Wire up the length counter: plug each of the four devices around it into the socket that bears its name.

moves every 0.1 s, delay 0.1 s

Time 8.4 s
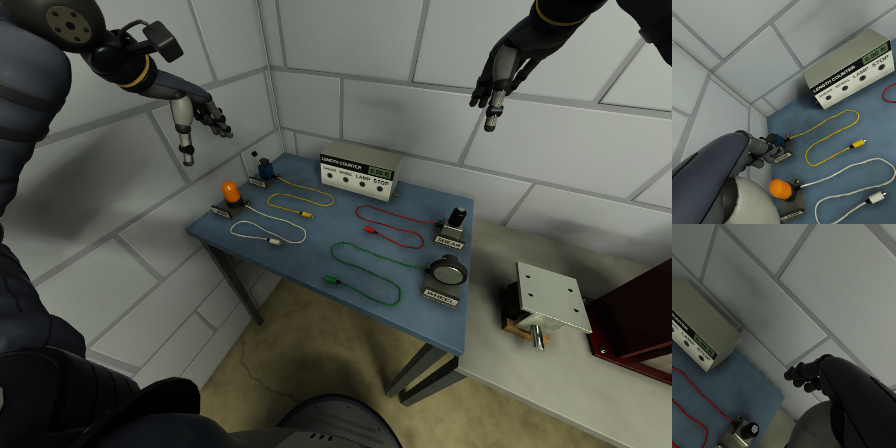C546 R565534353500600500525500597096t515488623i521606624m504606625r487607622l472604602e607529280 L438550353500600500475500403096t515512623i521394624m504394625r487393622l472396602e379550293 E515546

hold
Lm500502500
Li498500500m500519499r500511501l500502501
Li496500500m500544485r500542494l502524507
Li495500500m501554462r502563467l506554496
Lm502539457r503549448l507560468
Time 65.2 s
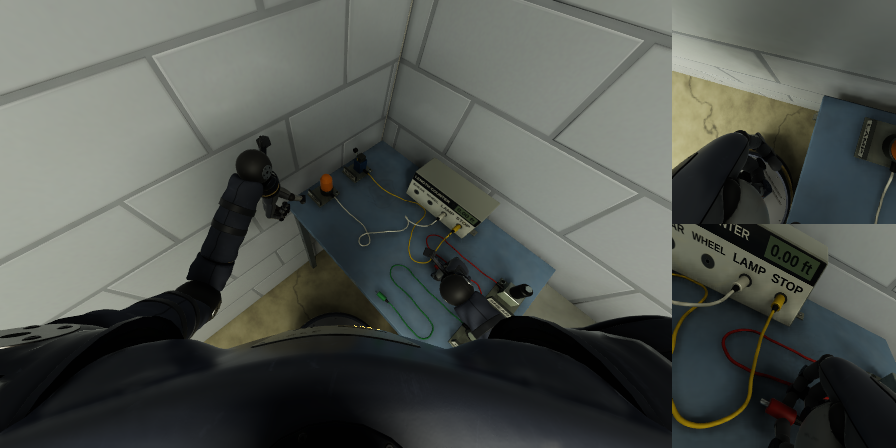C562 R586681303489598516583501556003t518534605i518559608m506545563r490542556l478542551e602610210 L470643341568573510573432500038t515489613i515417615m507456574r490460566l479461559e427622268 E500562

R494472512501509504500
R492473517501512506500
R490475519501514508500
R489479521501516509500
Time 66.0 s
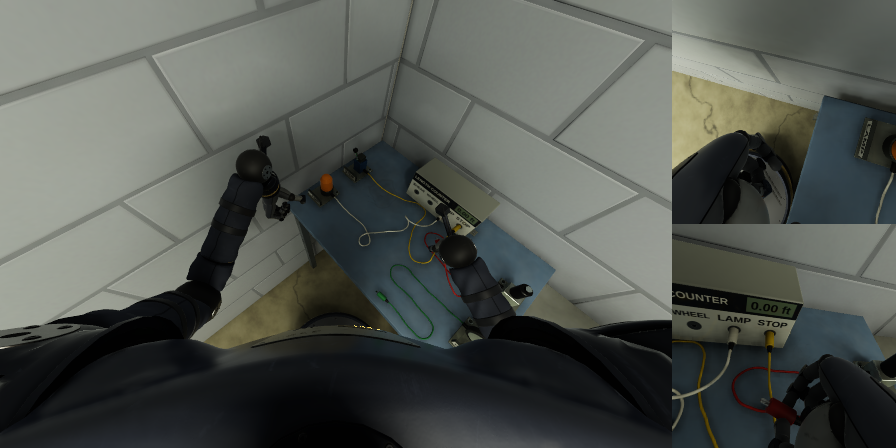C562 R579661317477594525596517523003t518534605i518560608m506545562r490543556l478542551e591620222 L470643341568573510573432500038t515489613i515417615m507456574r490460566l479461559e427622268 E500562

R487500526501516509500
R487500527501516508500
R487500527501516508500
R487500526501516508500e480505530
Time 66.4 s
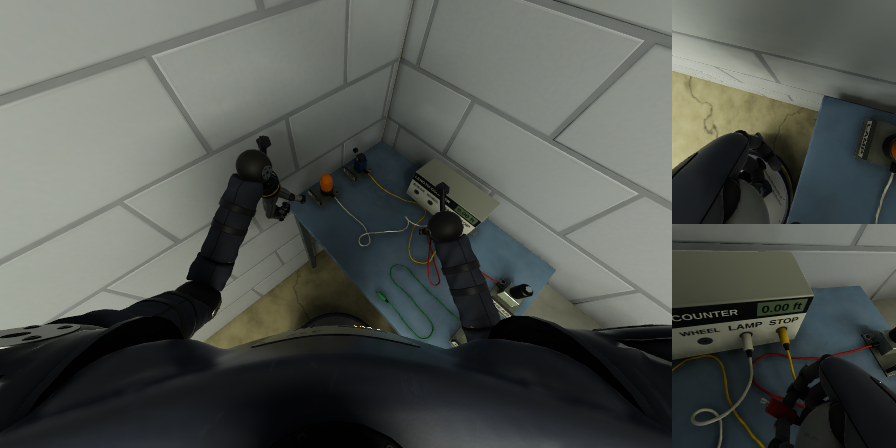C562 R573661329472590533596529500003t518534605i518560608m506545562r490543556l478542551e579626235 L470643341567573510573432500038t515489613i515417615m507456574r490460566l479461559e427622268 E500562

R487501526501516508500e492500531
R487501526502516509500e499497531
R487501527502516509500e501496531
R487501526501515508500e498495530
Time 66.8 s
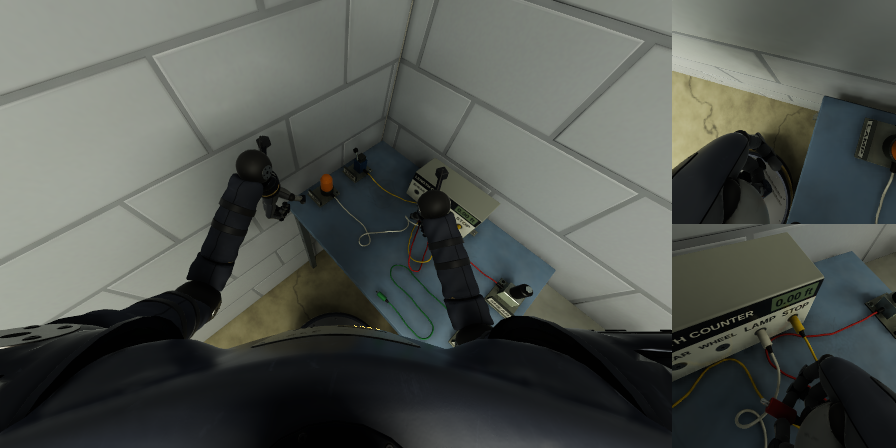C562 R567661340470586541589541479003t518534605i518560608m506545562r490543556l478542551e574627248 L470643341568573510573432500038t515489613i515417615m507456574r490460566l479461559e427622268 E500562

R488502525501515508500t499502499i501494497e494495528
R489507524501516509500t499501499i501495497e493495525
R492512523501516509500e489496521
R495518522502516509500t500502499i501494497e484497517
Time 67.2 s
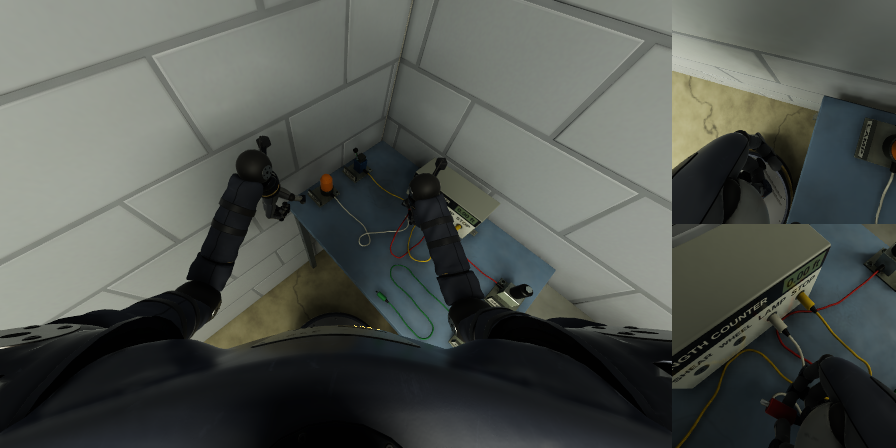C562 R562663352470581550575552460003t518534606i518559608m506545562r490543556l478542551e572625261 L470643341568573510573432500038t515489613i515417615m507456574r490460566l479461559e427622268 E500562

R496523520502516508500t500503499i501493497e483497515
R498524517501514507500t500504498i501492496
R499520514501511506500t501506497i502491495
R499514510501508505500t501507497i502491495
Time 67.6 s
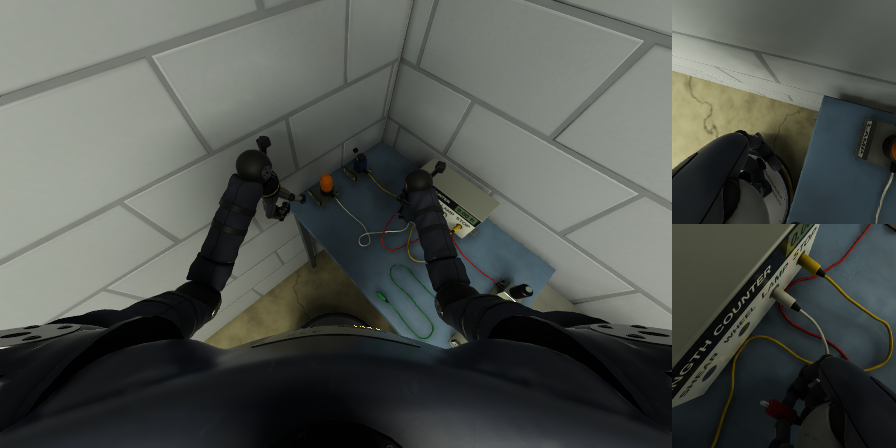C562 R561672361473577558558561445003t518534606i518559608m506545562r490543556l478542551e565623268 L470643341568573510573432500038t515489613i515417615m507456574r490460566l479461559e427622268 E500562

R500509506500505503500t500508496i502490494
R500504503500503501500t501508497i502490496
Rt501505498i501493497
Rt501504499i501494498
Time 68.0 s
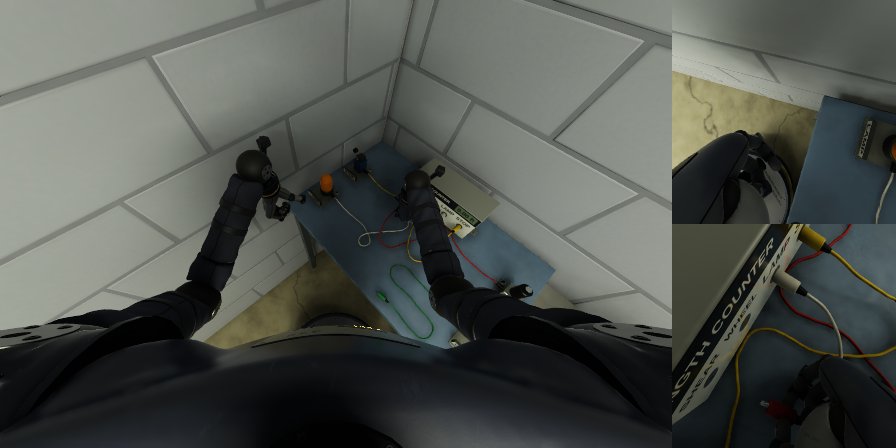C562 R560676364474575560549564441003t517534605i519559608m506545562r490543556l478542551e563622271 L470643341568573510573432500038t515489613i515417615m507456574r490460566l479461559e427622268 E500562

hold
hold
R508499506t500505498
R515498513500502501500
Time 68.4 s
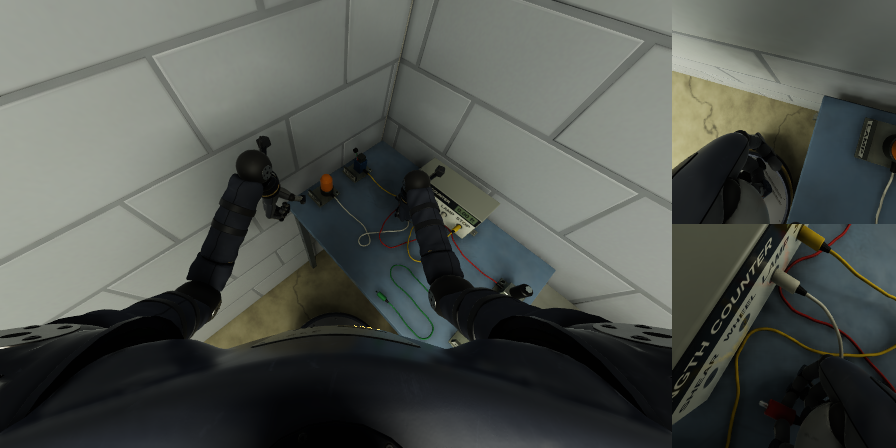C562 R560676364475575561549564441003t518533606i519559609m506545562r490543556l478542551e563622271 L470643341568573510573432500038t515489613i515417615m507456574r490460566l479461559e427622268 E500562

R519497517
R519498518500502501500
R516498515500503501500
R512498510499503502500
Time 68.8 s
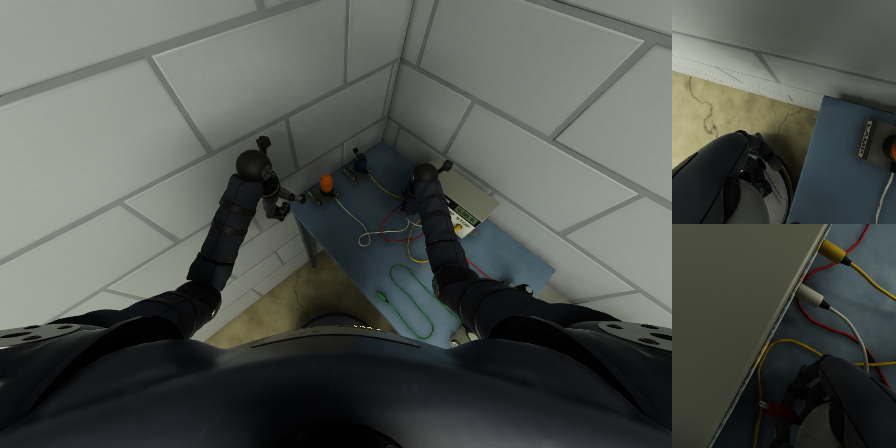C562 R568675371475575561547565440003t517533606i519559609m506545562r490543556l478542551e565619277 L470643341568573510573432500038t515489613i515417615m507456574r490460566l479461559e427622268 E500562

R508498507
R506498505500501501500
Ri501493497
R503499503500501500500t502506498i501492496
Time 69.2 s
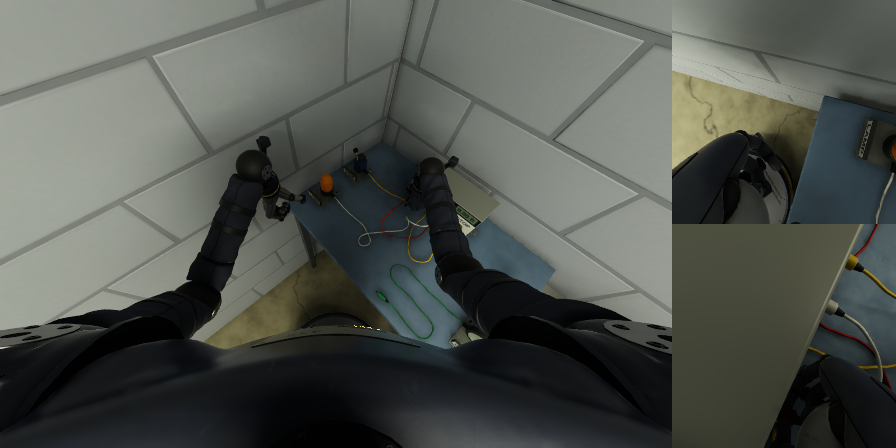C562 R571675374475575561544565438003t517534606i519559609m506545562r490543556l478542551e566616281 L470643341568573510573432500038t515489613i515417615m507456574r490460566l479461559e427622268 E500562

Rt502508497i501490495
Rt503509496i502489494
hold
Rt503514493i503485491m500500501r500500501
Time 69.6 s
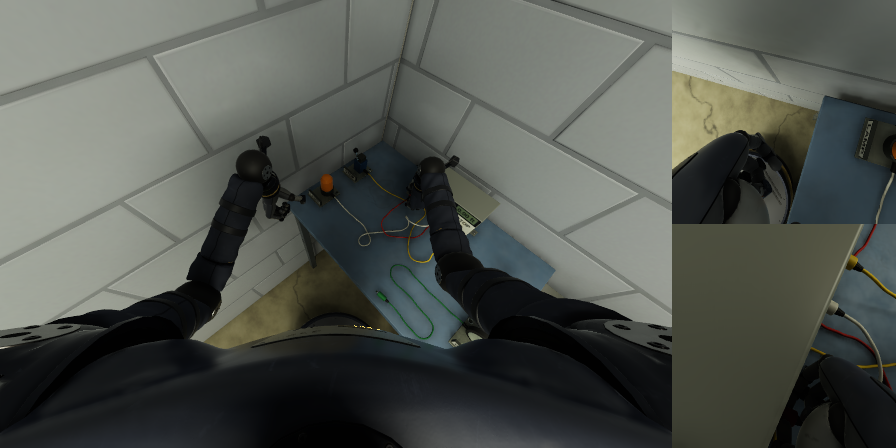C562 R571675374476575561543565437003t516534606i518559609m506545562r490543556l478542551e566616282 L470643341568573510573432500038t515489613i515417615m507456574r490460566l479461559e427622268 E500562

R504499503t504523486i505477483m500500502l501500501
R506498505500501501500t506530477i507471474m500500501
R507498507500502502500
R508497507500503502500t508529479i508470474m500500499r500501499
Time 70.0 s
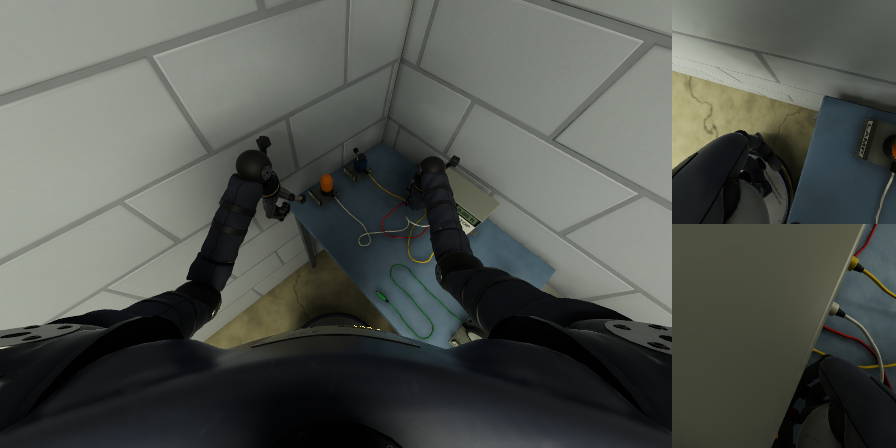C562 R572675375476575561542565437001t515536604i518559608m506545564r490543557l478542551e567616283 L470643341568573510573432500038t515489613i515417615m507456574r490460566l479461559e427622268 E500562

R509497508500503502500t508528480l500500499
R511497509500503502500t508527481
R512497509500503502500
R511497508500502501500
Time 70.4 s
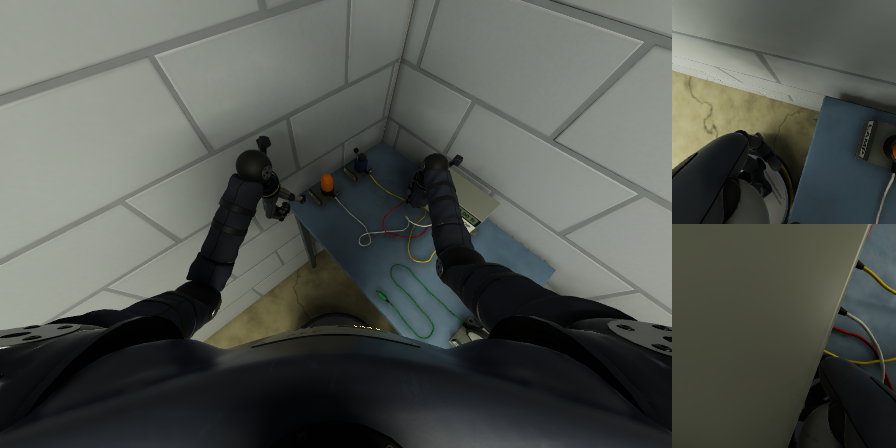C562 R573674377475575561537566434000t514538604i518561608m506545563r490543556l478542551e567614285 L471643341568573510573432500038t515489613i515417615m507456574r490460566l479461559e428622268 E500562

R511497508500501500500t508526480
hold
hold
R510498506
